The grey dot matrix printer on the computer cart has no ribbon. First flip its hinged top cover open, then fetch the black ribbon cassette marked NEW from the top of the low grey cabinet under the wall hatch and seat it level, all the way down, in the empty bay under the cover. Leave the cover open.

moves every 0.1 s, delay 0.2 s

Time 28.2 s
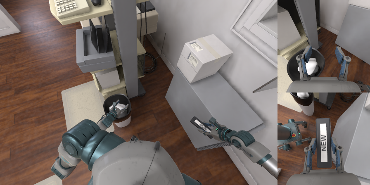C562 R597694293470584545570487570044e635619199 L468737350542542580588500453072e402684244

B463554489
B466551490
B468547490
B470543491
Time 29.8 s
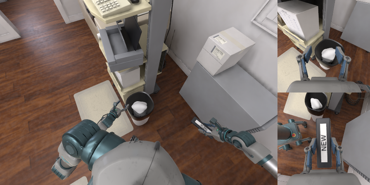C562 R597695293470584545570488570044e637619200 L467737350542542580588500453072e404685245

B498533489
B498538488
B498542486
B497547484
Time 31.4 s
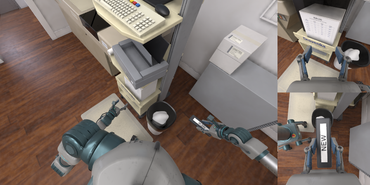C561 R595694298471584545570487570044e635620209 L466738355542542580588500453072e401685254

R500501502499500500500 B496571477
R499501502 B496571477
B497569477
B497566478
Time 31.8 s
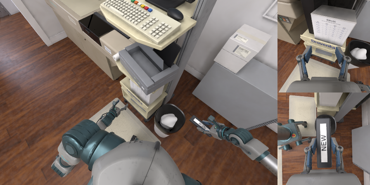C561 R596694298470584545570487570044e634619209 L466737355542542580589500453072e400685254

B497564480
B496561481
B497557482
B497555484
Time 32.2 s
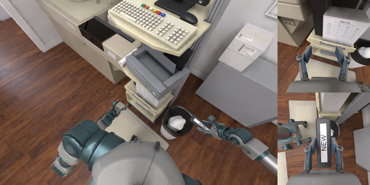C561 R596694297471584545570487570044e636620208 L467738355542542580588500453072e403685252

B497550485
B497544486
B498538487
B499533488
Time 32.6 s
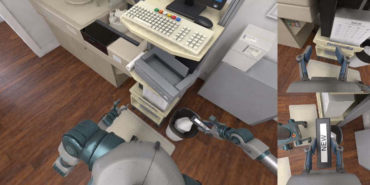C561 R601694299471585545570487570044e643620210 L473738356543542580588500453072e411687254

B499528490
B498523492
B498517494
B499512496
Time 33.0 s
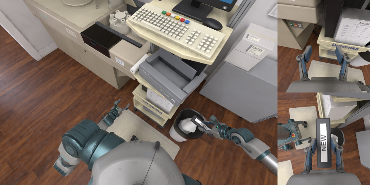C561 R602694298471584545570487570044e644620208 L473738356542542580588500453072e412687252

B500506498
hold
hold
hold
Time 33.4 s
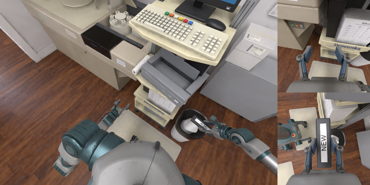C561 R602694298471585545570487570044e645620208 L473738355542542580588500453072e413687252

hold
hold
R499499503
R493491507501500501500
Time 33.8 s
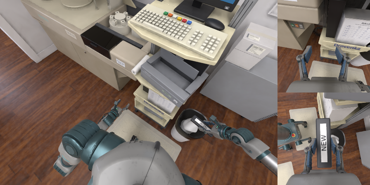C561 R601695299470584545570487570044e644620210 L472738356542542580588500453072e411687253

R486481512503500503500
R479471517504500504500
R475465520504500505500
R473462521505500506500
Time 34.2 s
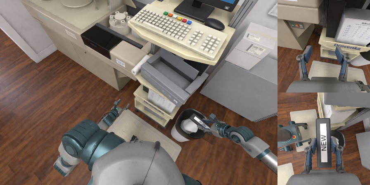C561 R596688302468582547571487569044e644619212 L472738356542542580588500453072e411687253

R472463522505500506500
R472465524505500505500e501488510 L500501501
R472471527504499504500e500486519
R473480533503499503500
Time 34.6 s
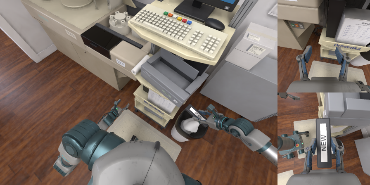C561 R584671311463576553572488568044e644616220 L472738356542542580588500453072e411687253

R473489539502500503500
R473494543502500502500
R473497544
R473497545e487495542
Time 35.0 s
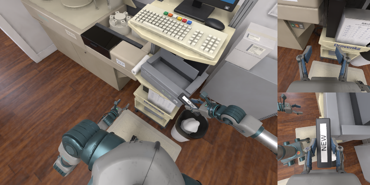C561 R572663325459572556572488568044e642613239 L472737356542542580588500453072e411687253

R474498545501500501500e484493540
R475498546
R477499545501501500500
R482499544502501500500 L501502501
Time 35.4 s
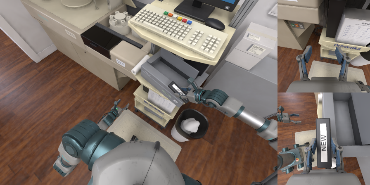C561 R560661344458571556572489569044e633613260 L472737356542542580589500453072e411687252

R489500543
R496501542
R502501541
R507502541
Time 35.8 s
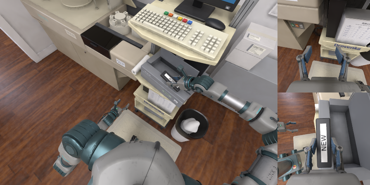C561 R552660362458570557572488568044e623615274 L472737356542542580588500453072e411687252

R509503540
R509503533e489497510
R508502525e493494506
R506502514e500492500
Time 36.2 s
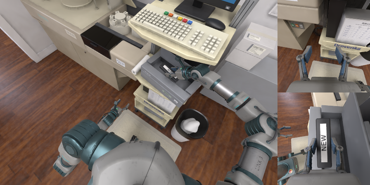C561 R553661379457570557572488568044e615618283 L472738355542542580588500453072e411687252

R504502506
R504501503
hold
hold
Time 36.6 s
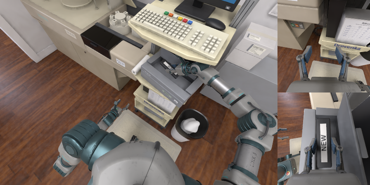C561 R554661383458570558572487568044e613618284 L472737355542542580588500453072e411687251

hold
R503502503
R504503504
R505504505
hold
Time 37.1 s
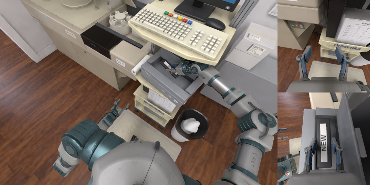C561 R555661383458570558572487568044e613619284 L472737355542542580588500453072e411687252

hold
R502502503
R507507503499500499500
R511513504497500498500
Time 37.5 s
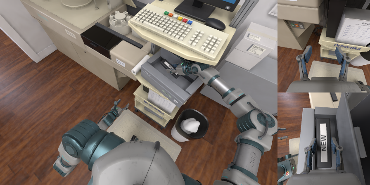C561 R555662384458570558572487568044e613619284 L472737355542542580588500453072e411687252

R512518505495500496500
R509521505495501495500
R506522505495501495500
R504522505494501495500
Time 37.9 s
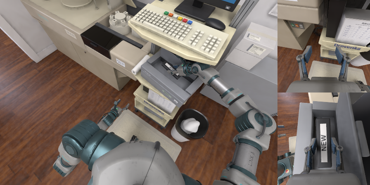C561 R558667384461575554572488569044e610621286 L472737355542542580588500453072e411687252

R503521505494501495500
R503520505495501495500
R503516504496501497500
R503511504497500500500
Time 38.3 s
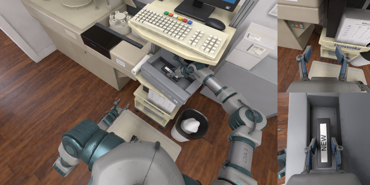C561 R559676385467582548572489569044e605623289 L472737355542542580588500453072e411687252

R503507504497500500500
R502506503498500500500
hold
R502505503500500501510
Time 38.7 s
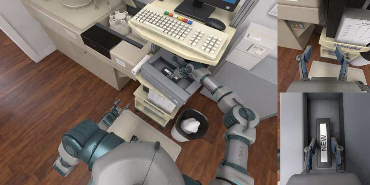C561 R560680385469585543572491569044e603624291 L472737355542542580588500453072e412687252

hold
hold
R503501504
hold
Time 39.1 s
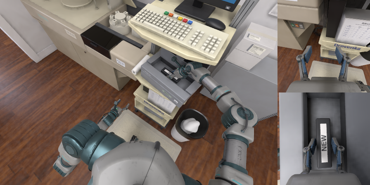C561 R560681385468585543572492569054e603624291 L472737355542542580588500453072e412687252

hold
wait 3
R501501503
hold
hold
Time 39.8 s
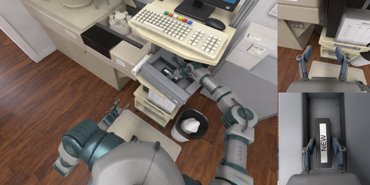C561 R560681385468584543572492569054e603624291 L472737355542542580588500453072e411687252

hold
R502494503502500499500
R501487502503500499500
R500479501504500501500
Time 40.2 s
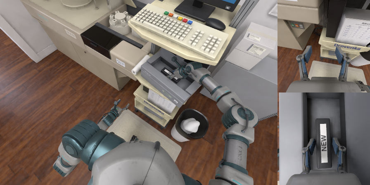C561 R560680385469584544572490569054e603624290 L472737355542542580588500453072e411687251

R500474499505499504500
R500471496506499505500
R497474491506499505500
R493484478504499504500
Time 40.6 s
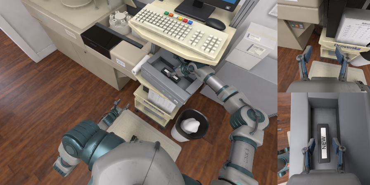C561 R559668383465579551572488568054e610619287 L472737355542542580588500453072e412687251

R489493465e529478474
R487499458e526478475
R486500455499499501506e523478476
R488503454e521485477
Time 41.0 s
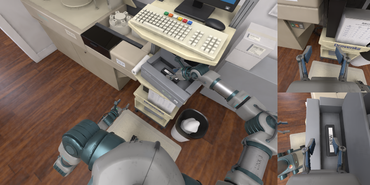C561 R554663369463575554572487568054e619614279 L472738356543542580588500453072e412687252

R489501453499499500516e521488475
R491503452e517490477
R492503452499500500512e518493476
R493503452e517495476
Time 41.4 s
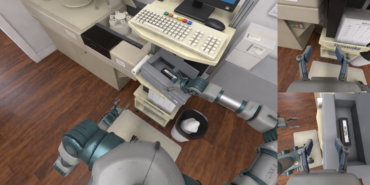C561 R548663348462575554572487568071e627610269 L472738356542542580588500453072e411687252

R494502454499499501507e514497478
R495503463e510498483
R497502475499500500500
R499502488
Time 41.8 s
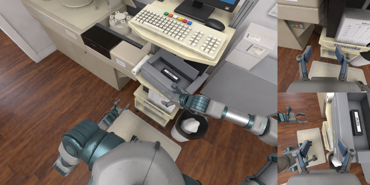C561 R544663329462575554572488569085e633610261 L472738356542542580588500453072e412687253

hold
R501502502
hold
hold
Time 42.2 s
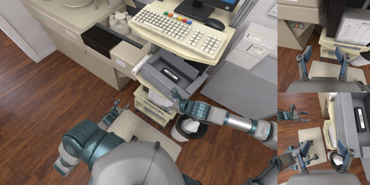C561 R544663325462576554572488568085e633610260 L472738356542542580588500453072e411687252

hold
hold
hold
hold
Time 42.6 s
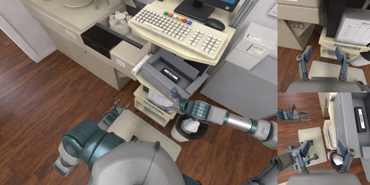C561 R544663325462576553572488568085e633610260 L472738356542542580588500453072e411687252

hold
hold
hold
hold
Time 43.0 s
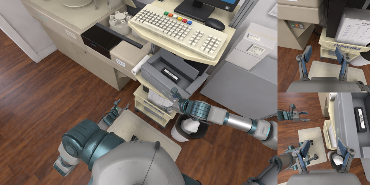C561 R544663325462576553572488568085e633610260 L472738356542542580588500453072e411687252

done
